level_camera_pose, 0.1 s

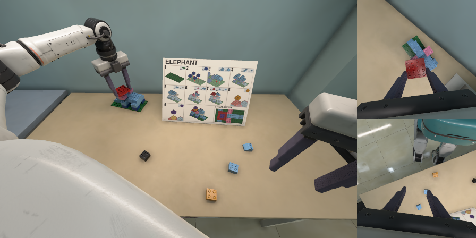R 243 270 102, 0 100 0, -87 0 50, 70. L -276 370 544, -2 100 9, 69 -5 72, 63. Base. Head 30 47. Camera 504, 0 73 69, 100 0 0
R561568276500600500413500550070 L431592386498600509569495572063 B500500500 E500500

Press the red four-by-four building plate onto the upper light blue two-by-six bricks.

L438594391499600505549497587053
